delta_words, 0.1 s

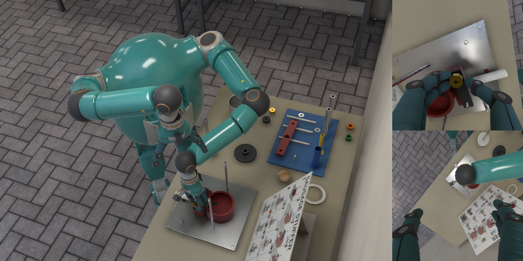R -146 1012 747, 0 100 0, 92 0 39, 126, tips 0 -75 146, 12 74 147, -12 74 147. L -133 1382 807, 5 100 -5, -70 7 71, 25, tips 0 21 145, 12 -20 146, -12 -20 147. Base. Camera 1463, -7 77 63, 100 10 0

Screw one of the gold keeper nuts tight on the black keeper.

R right 0 L left 2 near 1 tipnear 1 ccw 29 tipleft 2 open 1t500500500i500501500m500501500 B500500500
